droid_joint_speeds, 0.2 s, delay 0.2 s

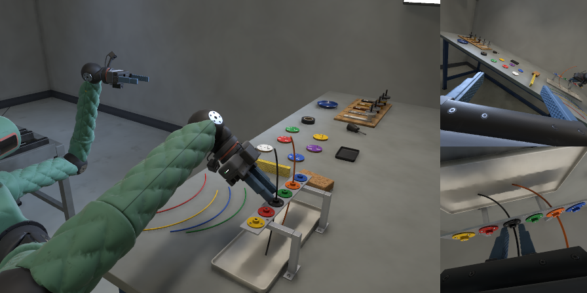R joints 38 130 -14 120 -99 93 -91, 422 -723 983, 23 -74 -64, 97 23 9, 20. L joints 73 22 -17 113 -105 74 20, 706 59 1066, 47 -88 -7, -87 -48 15, 110. Torso joints 185. Camera -203 -1061 1408, 72 56 -41, 62 -78 2

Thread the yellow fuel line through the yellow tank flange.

[-0.01, 0.00, 0.17, -0.03, 0.39, 0.17, 0.64, 0.82, 0.00, 0.00, 0.00, 0.00, 0.00, 0.00, 0.00, 0.00, 0.000]
